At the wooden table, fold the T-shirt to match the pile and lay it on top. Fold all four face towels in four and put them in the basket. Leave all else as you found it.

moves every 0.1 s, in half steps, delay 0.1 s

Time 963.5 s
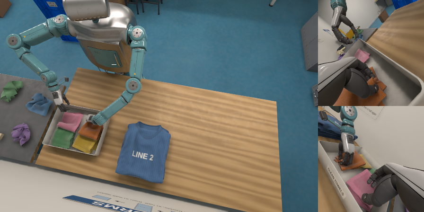C568 R343773359512598487514485402029t515525624i521569625m504569625e282710438 L387795338498600496596501473014t516464622i521438624m504432624e463730375

Lm500504500
Lt501489496i499507498
Li499508498m500504499
Lm500505499
L504508499t501488496
Li500508497
hold
L504510499i500509497
hold
L504508499
hold
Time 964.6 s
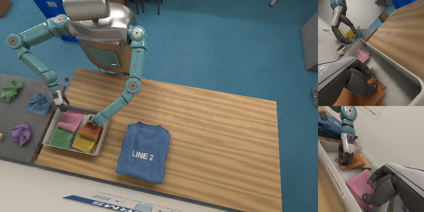C568 R343772359512598487514485402029t515525624i521569625m504569625e282710438 L387795338498600496596501473008t515462622i521440624m504436624e463730375

Lt501487495m500505499
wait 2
L502498500
L502494500
L502488498501500496500
L502480498
L499474496
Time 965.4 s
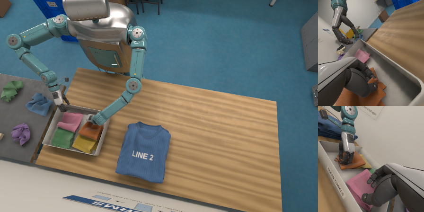C568 R343773359512598487514485402029t515525624i521569625m504569625e282710438 L387793338499600497596500473007t515461622i521440624m504437624e463729374

L499472496i499509497
L499472494
L498474492
L498474490
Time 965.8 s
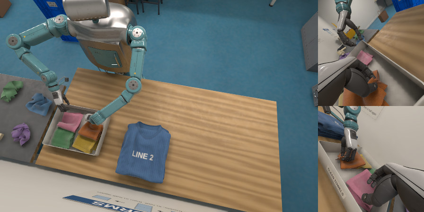C568 R343772359512598487514485402029t515525624i521569625m504569625e282710438 L387788337500600497596499473007t515461622i521440624m504438624e463726373

L498476488
L497476484
L497478482
L498480482
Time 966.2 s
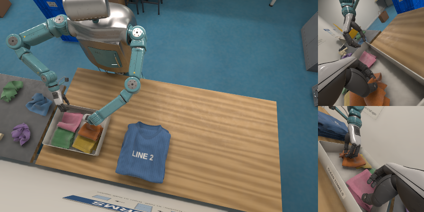C568 R343773359512598487514485402029t515525624i521569625m504569625e282710438 L387782334500600497596499473007t515461622i521440624m504438624e462723372

L498484482
L498486478
L497488476
L496490478
